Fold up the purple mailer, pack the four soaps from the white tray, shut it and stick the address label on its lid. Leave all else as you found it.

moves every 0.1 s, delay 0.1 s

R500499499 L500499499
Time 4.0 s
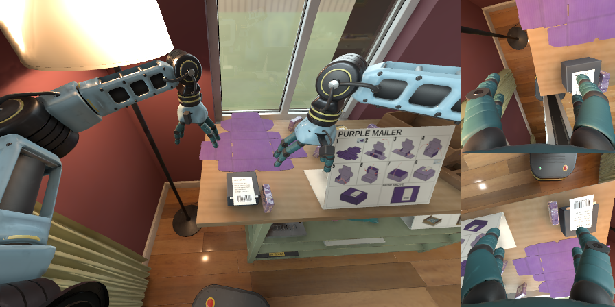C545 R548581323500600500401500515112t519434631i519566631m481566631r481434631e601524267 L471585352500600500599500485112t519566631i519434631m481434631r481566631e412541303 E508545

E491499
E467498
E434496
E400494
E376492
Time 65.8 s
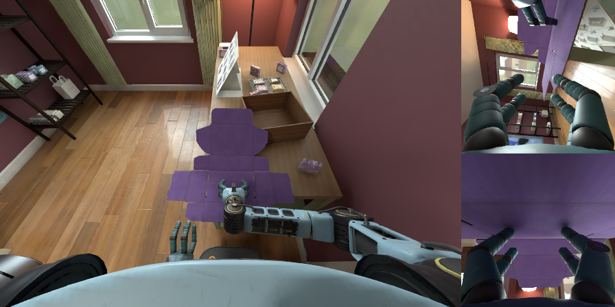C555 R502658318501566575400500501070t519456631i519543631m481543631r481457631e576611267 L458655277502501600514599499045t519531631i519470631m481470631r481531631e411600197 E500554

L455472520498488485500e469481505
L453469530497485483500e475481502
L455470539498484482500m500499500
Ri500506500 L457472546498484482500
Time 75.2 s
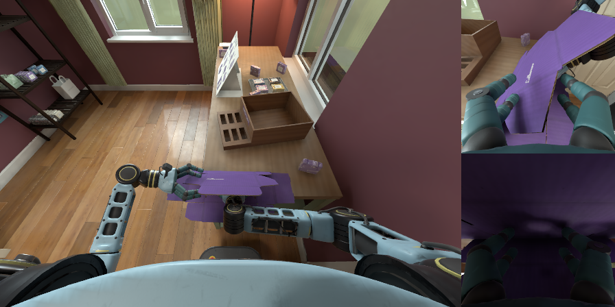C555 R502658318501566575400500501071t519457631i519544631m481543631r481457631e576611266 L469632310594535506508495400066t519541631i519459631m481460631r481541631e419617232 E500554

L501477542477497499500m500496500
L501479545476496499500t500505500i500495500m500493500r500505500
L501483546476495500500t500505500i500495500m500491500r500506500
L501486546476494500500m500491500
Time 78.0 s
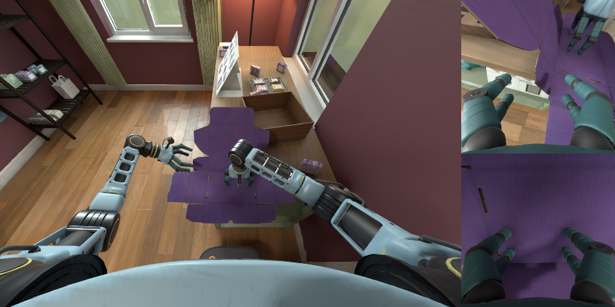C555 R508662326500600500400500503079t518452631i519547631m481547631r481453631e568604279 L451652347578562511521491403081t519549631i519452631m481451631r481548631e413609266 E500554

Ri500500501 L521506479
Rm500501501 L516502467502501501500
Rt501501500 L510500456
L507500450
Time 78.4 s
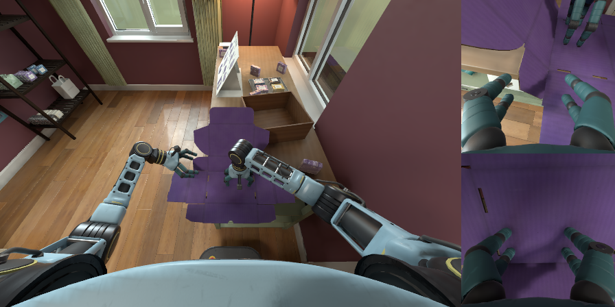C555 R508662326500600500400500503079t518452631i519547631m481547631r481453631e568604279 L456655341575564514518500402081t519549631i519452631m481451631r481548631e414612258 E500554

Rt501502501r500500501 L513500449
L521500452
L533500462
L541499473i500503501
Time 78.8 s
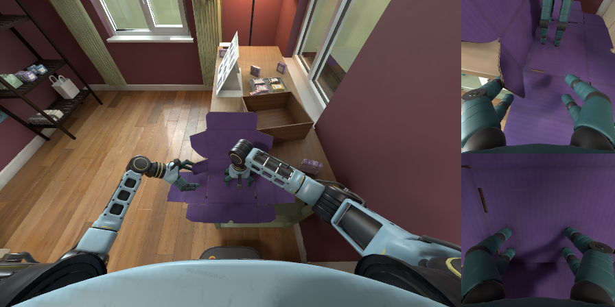C555 R508662326500600500400500503079t519452631i519547631m481547631r481453631e569604280 L459655326575564514518500402083t519549631i519449631m481451631r481548631e411614243 E500554

L541499486i500504501
L533500495
L515499501i500505501
L495498503
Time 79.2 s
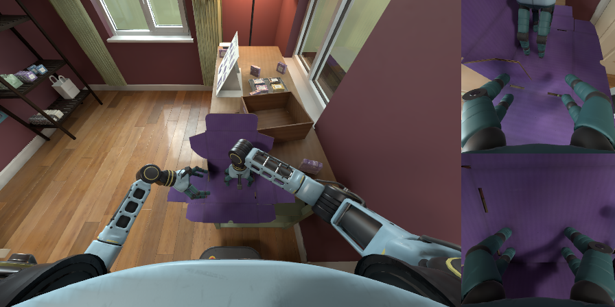C555 R508662326500600500400500503079t519452631i519547631m481547631r481453631e568604280 L471655319576564514518500402082t519549631i519450631m481451631r481548631e414616237 E500554

Rt500503500 L474498503
L460498502i500502500
Ri500500501 L455499501
L456499499i500500499
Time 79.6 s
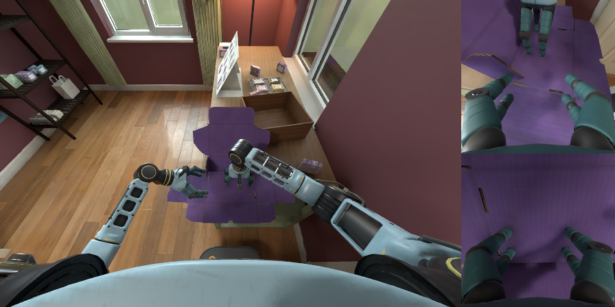C555 R508662326500600500400500503079t519452631i519547631m481547631r481453631e568604280 L466655320576564513518500402079t519549631i519453632m481451631r481548631e412615238 E500554

L464500499i500498499
Rm500501500 L473500499
L485500500i500498500
L493500500
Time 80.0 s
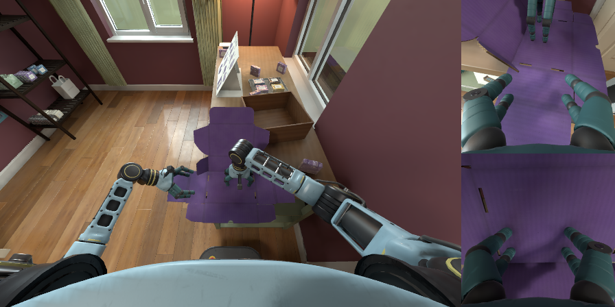C555 R508662326500600500400500503079t519453631i519547631m481547631r481453631e568604280 L455654320576564513517500402080t519549631i519453631m481451631r481548631e407613237 E500554

hold
Rt500502500i500501500r500499500
Ri500501500
Ri500500499
Ri500501500
Ri500500501
Ri500500501 L501500500
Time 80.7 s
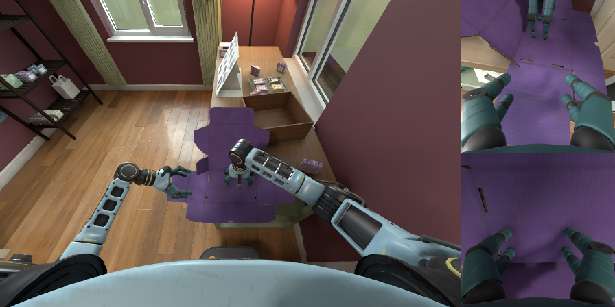C555 R508662326500600500400500503079t519453631i519548631m481547631r481453631e568604280 L452654320576564513517500402081t519549631i519451631m481451631r481548631e407612236 E500554

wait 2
R501509500
R502509502 B498501500
R502509505 B495501499
R502509508t500502501 B492501498
R502509510 B490502498
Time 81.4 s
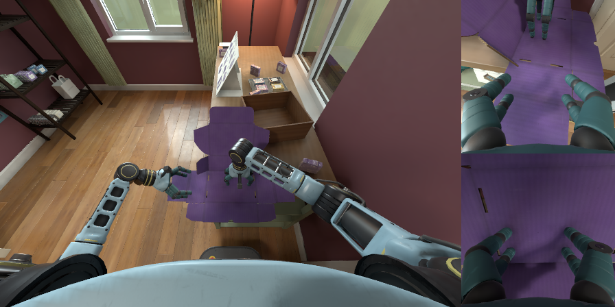C555 R508662327500600500400500503079t519453631i519547631m481547631r481453631e568604280 L452655319576564513517500402081t519549631i519451631m481451631r481548631e407612236 E500554

R503509512 B489503498
R503509514500500500500 B487503498
R502509516 B486503498
R502509517 B484503498
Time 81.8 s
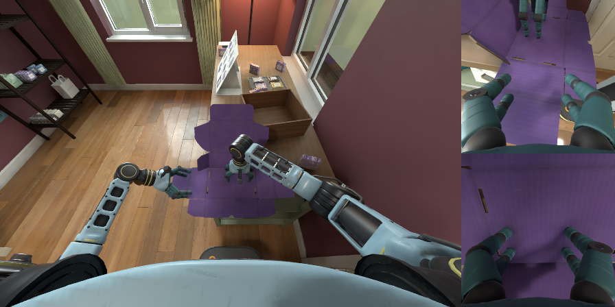C555 R508662331500600500400500502079t518453631i519547631m481547631r481453631e566602282 L452654319576564513517500402081t519549631i519451631m481451631r481548631e407612236 E500554

R502509517500499500500 B484503497
R502509517 B484503497
R503509516i500500499 B485503497
R503509516 L501500500 B486503498
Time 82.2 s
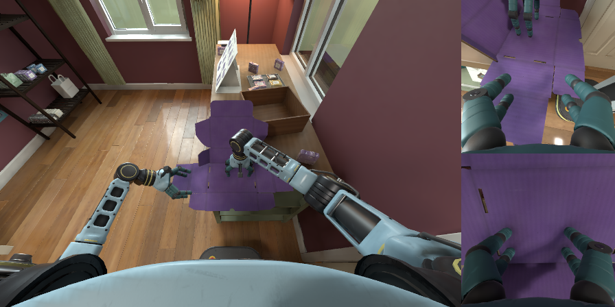C555 R509662338500600500400500501079t518452631i519547631m481547631r481452631e563600285 L452654319576564513517500402081t519549631i519451631m481451631r481548631e407612236 E500554

R503509514 B488503498
R503509513 B489502498
R502509511500500500500i500500501 B491502498
R502509508 B493501499
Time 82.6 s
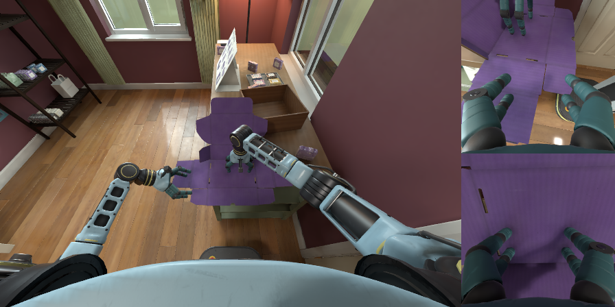C555 R509662344500600500400500501079t518452631i519547630m481547631r481452631e560598288 L452654320576564513517500402081t519549631i519451631m481451631r481548631e407612237 E500554

R502509505 B496501499
R502509503t501502500
hold
hold
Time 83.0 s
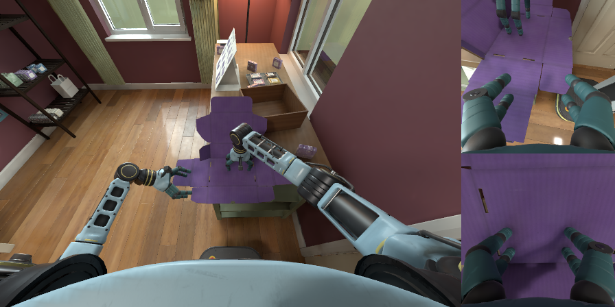C555 R509662346500600500400500500079t519453631i519547631m481548631r481452631e558596289 L452654320576564513517500402081t519549631i519451631m481451631r481548631e407612237 E500554

hold
Rr500500501
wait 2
R501505501500500500500r500501501 L507500495500496500500
R501509501 L513500488500492499500
R501510501 L523500478501486498500
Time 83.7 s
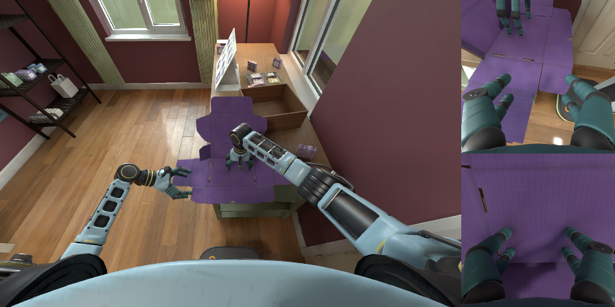C555 R509662346500600500400500500078t519453631i519547631m481548631r481452631e558596289 L453654319576564515519500402081t519549631i519451631m481451631r481548631e407612236 E500554

L529500469501482498500
L534499464501479498500
Rt499501500r500502500 L536498463501477497500
L537498463502476497500
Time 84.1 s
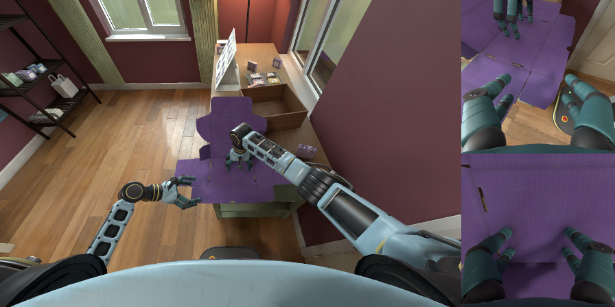C555 R509662346500600500400500500078t519453631i519547631m481547631r481452631e558596289 L462654309572562530538500408081t519549631i519451631m481451631r481548631e411613221 E500554

L538498462502476497500
Rt499501501 L540500462502476497500
Rt499500501r500503501 L543503463501478497500
L549510468501483498500e557472458
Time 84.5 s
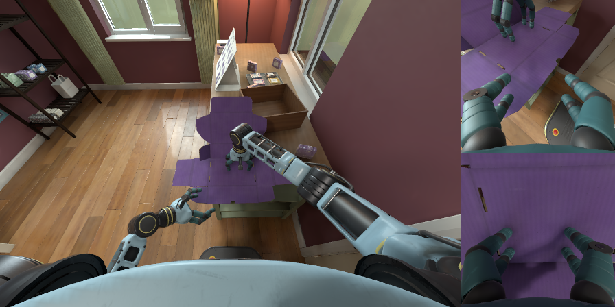C555 R509662347500600500400500500078t519453631i519547631m481548631r481452631e558596289 L474654297563559550562501421081t519549631i519451631m481451631r481548631e425607199 E500554

Rm500500501 L553517475501489498500e551481475
L553524488e543494493
L549526501e535505508
Rr500503500 L538522515499500500500e529514518
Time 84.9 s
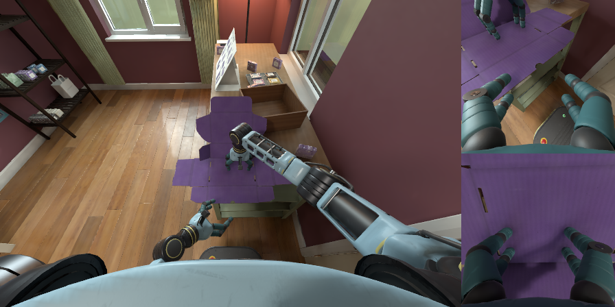C555 R509662347500600500400500501078t519453631i519547631m481548631r481452631e557596290 L488658290558557559571500430081t519549631i519451631m481451631r481548631e441600188 E500554

L528514524e524517523
Rr500504500 L516501525e514514519
L509487522e505510513
Rt499499500 L504473519e497506507
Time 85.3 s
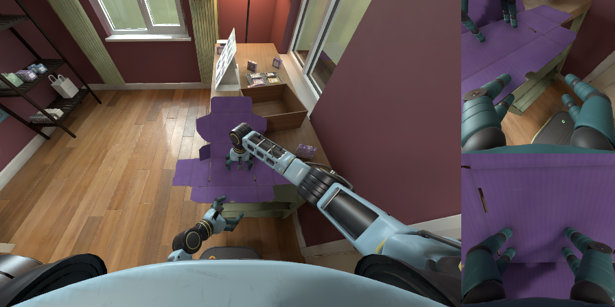C555 R509662347500600500400500501078t518453631i519547631m481548631r481453631e558596289 L498663295557558558571500430081t519549631i519451631m481453631r481548631e450604194 E500554

Rr500502500 L502464519e496506506
L500461523e493509511
Ri500501500m500500499 L500463528m500496500e497514518
Rr500501500 L499469535m500496500e502517526
